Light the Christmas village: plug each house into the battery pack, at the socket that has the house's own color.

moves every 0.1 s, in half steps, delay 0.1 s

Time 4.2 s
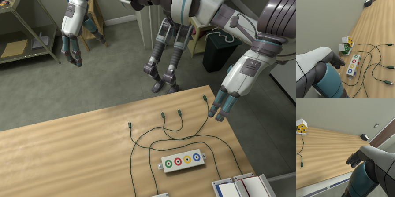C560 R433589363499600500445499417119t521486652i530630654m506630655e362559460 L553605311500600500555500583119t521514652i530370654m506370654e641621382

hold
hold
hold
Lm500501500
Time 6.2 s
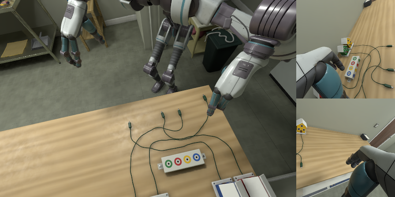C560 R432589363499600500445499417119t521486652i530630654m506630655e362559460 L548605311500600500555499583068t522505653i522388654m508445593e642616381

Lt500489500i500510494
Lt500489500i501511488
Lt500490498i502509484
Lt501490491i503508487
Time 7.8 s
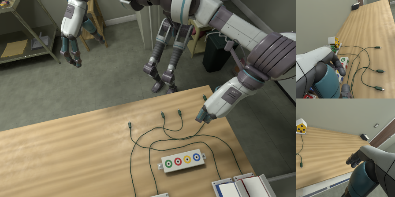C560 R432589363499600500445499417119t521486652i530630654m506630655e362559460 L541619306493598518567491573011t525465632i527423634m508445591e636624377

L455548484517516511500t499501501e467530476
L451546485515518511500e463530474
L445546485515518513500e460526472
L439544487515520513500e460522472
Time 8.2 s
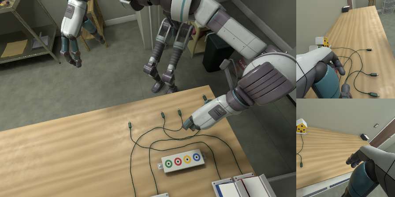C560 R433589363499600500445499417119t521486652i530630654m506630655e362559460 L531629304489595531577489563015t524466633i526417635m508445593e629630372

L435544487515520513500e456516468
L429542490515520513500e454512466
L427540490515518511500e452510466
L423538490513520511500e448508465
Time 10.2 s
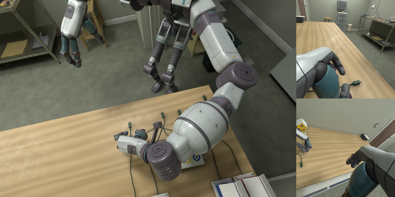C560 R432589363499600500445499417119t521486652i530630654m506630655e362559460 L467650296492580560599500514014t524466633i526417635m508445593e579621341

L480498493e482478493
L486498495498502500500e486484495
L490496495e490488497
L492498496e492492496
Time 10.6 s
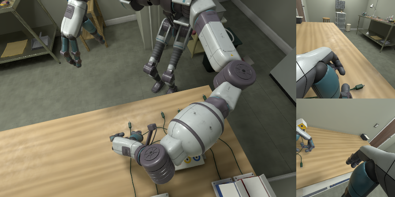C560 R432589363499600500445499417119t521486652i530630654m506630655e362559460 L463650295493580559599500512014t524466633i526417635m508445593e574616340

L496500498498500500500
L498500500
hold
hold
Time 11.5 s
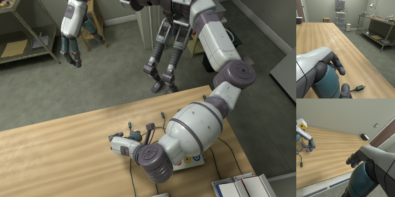C560 R432589363499600500445499417119t521486652i530630654m506630655e362559460 L462650296493581558599500511014t524466633i526417635m508445593e574616339

L496530534
L494534540
L492538542
L492540540502498502500
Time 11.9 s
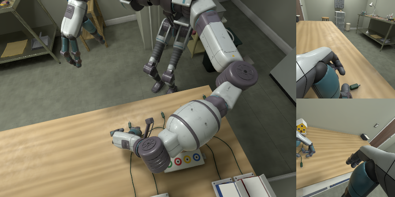C560 R432589363499600500445499417119t521486652i530630654m506630655e362559460 L461656303494581558599500511014t524466633i526417635m508445593e577618341

L494544534e520514509
L495548528
L497544518
L499540510
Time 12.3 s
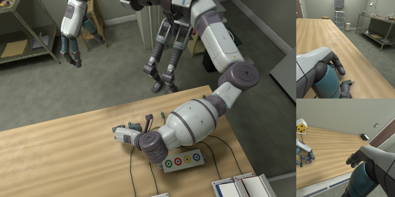C560 R433589363499600500445499417119t521486652i530630654m506630655e362559460 L459665310493581559599500512014t524466633i526417635m508445593e581622342

L498524504
L498524504t499499501i500501500
Lt499496502i500504501
hold
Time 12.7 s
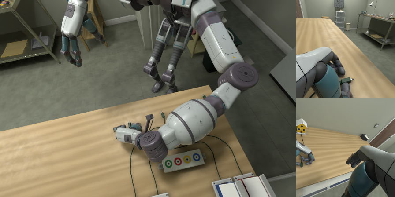C560 R433589363499600500445499417119t521486652i530630654m506630655e362559460 L459667310492581558599501512013t526465632i526417634m508445593e581624343

Li500504501
Li500504501
Li500504501
Lt497498501i500504501
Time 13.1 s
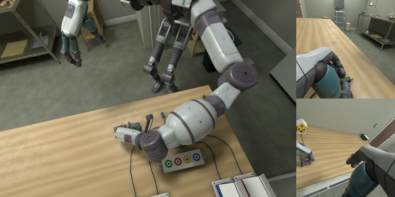C560 R433589363499600500445499417119t521486652i530630654m506630655e362559460 L459667310492581558599501512008t527462632i527422635m508445593e581624343

Li500504501
Lt497498501i500504501
Lt497497501i500504501
Lt497497501i500504501
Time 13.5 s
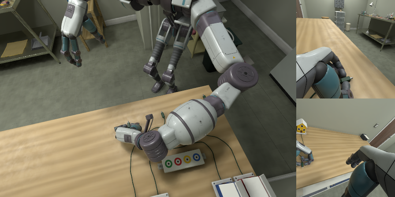C560 R433589363499600500445499417119t521486652i530630654m506630655e362559460 L459667310492581558599501512005t527461633i527426635m508445593e581624343

Lt497496500i500505500
Li500505500
Lt497500500i500501500m500500499
L500524502500500498500t498497499i501502498m500500497
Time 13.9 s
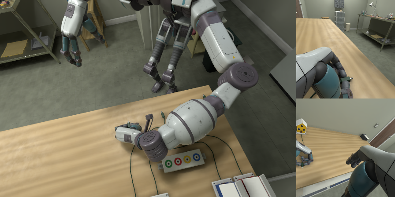C560 R433589363499600500445499417119t521486652i530630654m506630655e362559460 L459667310492581558599501512002t527460633i527429635m508445593e581624343

Lt498495498i501505497m500501496
Lt498494499m500500496
L500520500m500500496
Lm500500496
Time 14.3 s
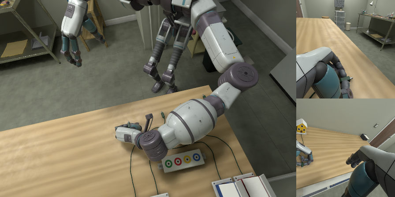C560 R433589363499600500445499417119t521486652i530630654m506630655e362559460 L459667310492581558599501512001t527459631i528430633m508445589e581624343

Lm500500496
hold
Lt498492498i501507497m501500496
L500518500t499483493i502515492
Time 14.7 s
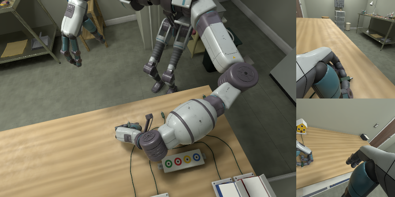C560 R433589363499600500445499417119t521486652i530630654m506630655e362559460 L459667310492581558599501512001t527459631i528430633m508445584e581624343

L502514500500498498500t501474487i505523486m500499497
L502502500494496496500i501524484m500499498
L508488496484492493500t501473486i498525483m500499498
L519468489475486487500i504527481
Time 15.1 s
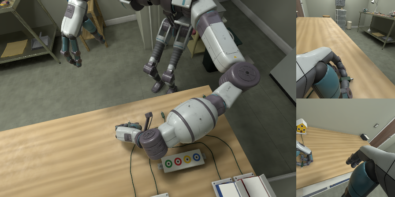C560 R433589363499600500445499417119t521486652i530630654m506630655e362559460 L459667310493583555599499514000t525457632i528429635m509444580e582623343

L533452484471484485500t504475486i505526481m500500499
L547446480469484484500t504479489i505523484m500500498e555438511
L555452475469484484500t504478488i505524483m500500499
L561458471467482484500t505475485i506526480
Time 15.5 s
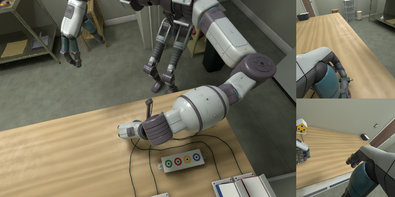C560 R433589363499600500445499417119t521486652i530630654m506630655e362559460 L467659306498593536596492526000t524457632i527429636m509444578e591613344

L563466471467482484500t505474484i506527479
L566468468469484484500
L566474468469484484500
L566478468469484484500
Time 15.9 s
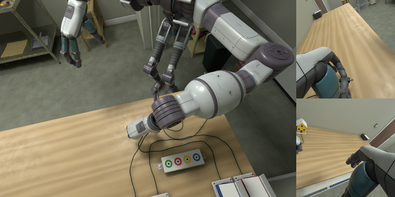C560 R433589363499600500445500417119t521486652i530630654m506630655e362559460 L481652298505599515591489540000t524457632i528429636m509444578e602606348

L566480468469482482500
L566482466469482482500e539478522
L566486466467484482500
L566488466467484484500
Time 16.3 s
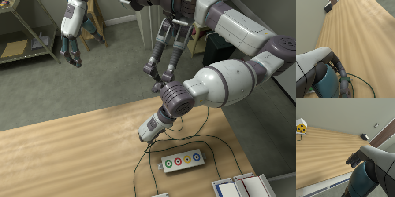C560 R432589363499600500445499417119t521486652i530630654m506630655e362559460 L495648291516598494584489554000t524457632i528429636m509444578e611602352

L568490466469484484500
L568492466469484482500
L568496466469482482500
L566500466467482482500
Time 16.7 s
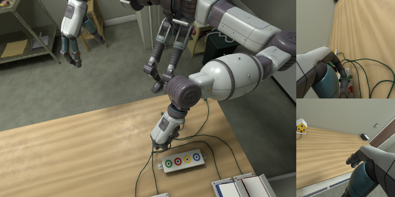C560 R433589363499600500445499417119t521486652i530630654m506630655e362559460 L510645283530592475576493565000t524457632i528429636m509444578e618600357

L566502466467482484500t505472484i506529480
L566506466469484482500e523502517
L566510466469484482500e517500513
L560514467467484482500t505470483i507530478
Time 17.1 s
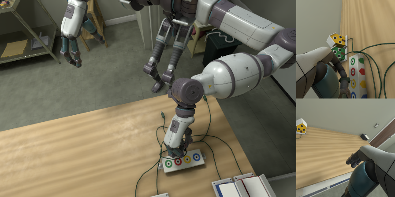C560 R433589363499600500445499417119t521486652i530630654m506630655e362559460 L524645275544581460567500574000t524457633i527430637m509444578e623601361

L553520471467482484500
L541522478469482484500
L527522485471484483500
L514516491477488485500
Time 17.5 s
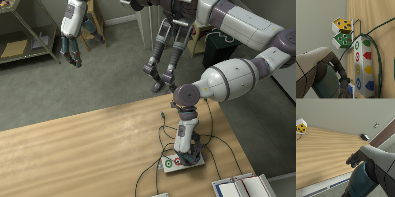C560 R433589363499600500445499417119t521486652i530630654m506630655e362559460 L534648269556567451559510580000t523456634i527429638m509444578e625603362

L506508496485492491500
L500504500t505471482i507530478
Lt505475485i506527481m500499499
L500500500498500498500t504479488i505523484m500499497
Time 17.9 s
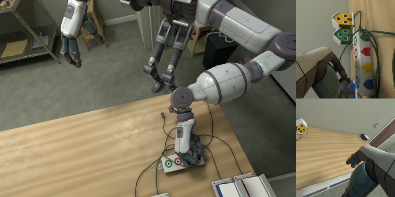C560 R432589363499600500445499417119t521486652i530630654m506630655e362559460 L536649268563557448554515582000t523456634i527429638m509444578e622605360

Lt503482491i504520488
L500500500500500500500t503485492i504517489m500500499
Lm500501501
hold
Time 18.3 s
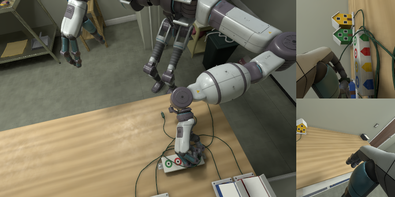C560 R432589363499600500445499417119t521486652i530630654m506630655e362559460 L536649268563557447555516582000t523457634i527430638m509443576e622605360

L500502502t503484493m500500502
L502504506498500502500
L502506508494500502500
L502508508494500502500
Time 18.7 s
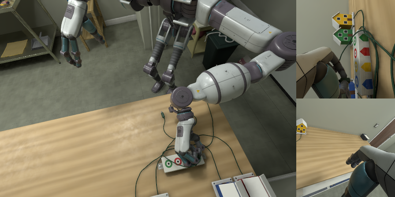C560 R432589363499600500445499417119t521486652i530630654m506630655e362559460 L537650269563557447554517582000t523457634i527430638m509444578e623605361

L500512508496500502500
L500512504
L500512502
L500512500
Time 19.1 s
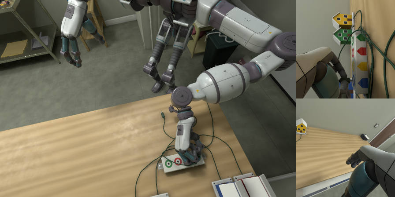C560 R432589363499600500445499417119t521486652i530630654m506630655e362559460 L537652270562556445554520582000t523457634i527430638m509444578e624606361

L500512500
Lt503481491i504520488
Lt504479489i505522486m500501501
L500508498t505476487i506525483
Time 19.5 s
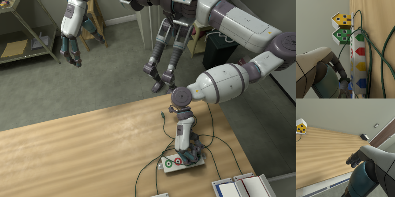C560 R432589363499600500445499417119t521486652i530630654m506630655e362559460 L537653270562556445554520582000t522457633i527430637m509444578e623606361

Lt506473485i506527481
Lt506471482i507529478
Lt506470481i507530477
hold
hold
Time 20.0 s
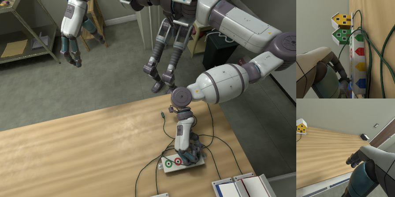C560 R433589363499600500445499417119t521486652i530630654m506630655e362559460 L537653270562556445554520582000t522456633i527430638m509445579e623606361

hold
hold
hold
hold
hold
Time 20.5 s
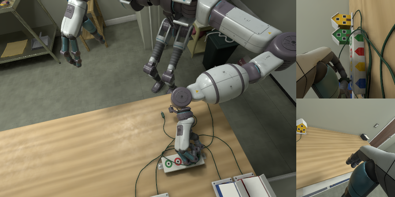C560 R433589363499600500445499417119t521486652i530630654m506630655e362559460 L537653270562556445554520582000t522456633i527430638m509445579e623606361

hold
hold
hold
hold
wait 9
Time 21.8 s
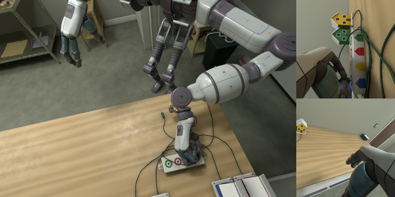C560 R433589363499600500445499417119t521486652i530630654m506630655e362559460 L537653270562556445554520582000t522456633i527430638m509445579e623606361

hold
hold
hold
hold
hold
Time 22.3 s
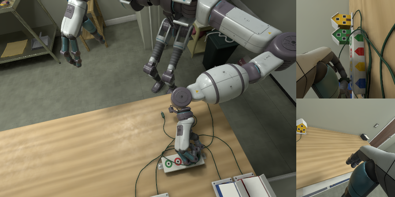C560 R433589363499600500445499417119t521486652i530630654m506630655e362559460 L537653270562556445554520582000t522456633i527430638m509445579e623606361

hold
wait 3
L500502498502500502500
L500502498506500502500
L502508498
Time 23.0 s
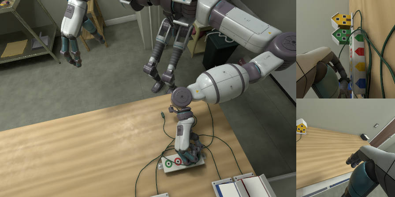C560 R432589363499600500445499417119t521486652i530630654m506630655e362559460 L537653270562557446554519582000t522456633i527430638m509445579e623606361

L502514498
L502520498
L502526498
L502530498
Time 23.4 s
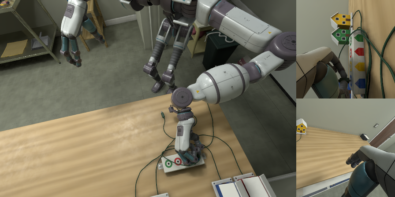C560 R432589363499600500445499417119t521486652i530630654m506630655e362559460 L537653270561558447554518582000t521456633i527429638m509445579e623606361

L504530498
L504526498
L504528498
hold
